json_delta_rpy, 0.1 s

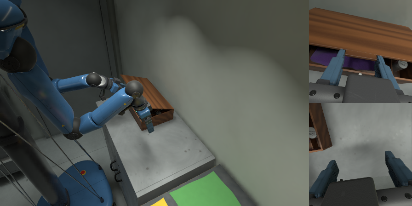R 469 -318 195, 21 -1 -98, -4 -100 0, 94. L 508 -7 181, 81 -4 -59, -5 -100 0, 60. Base. Camera 174 -903 880, 38 66 -65, 86 -50 0

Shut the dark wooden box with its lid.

{"left": {"position": {"x": -4.0, "y": 0.0, "z": -11.4}, "rotation": {"roll": 0.0, "pitch": -0.8, "yaw": 0.0}, "grip": 0.55}}
